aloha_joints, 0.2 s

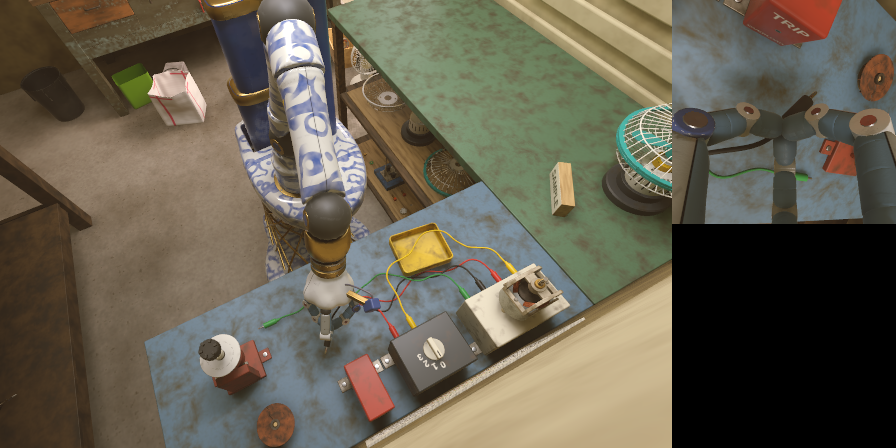R joints -23 10 -36 112 -8 33 87, 537 -129 85, 40 -26 -88, -11 -97 24, 0, tips 0 -9 132, 6 3 131, -7 5 133. Torso joints 403. Base. Camera 713 -155 775, -47 18 -86, 45 89 -7
[-0.395, 0.178, -0.625, 1.959, -0.133, 0.580, 1.523, 0.00, 0.000, -0.009, 0.132, 0.006, 0.003, 0.131, -0.007, 0.005, 0.133, 0.403, 0.000, 0.000, 0.000]

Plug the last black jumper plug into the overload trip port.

[-0.359, 0.147, -0.586, 2.057, -0.110, 0.406, 1.369, 0.00, 0.000, -0.005, 0.130, 0.003, 0.002, 0.129, -0.002, 0.001, 0.129, 0.403, 0.000, 0.000, 0.000]
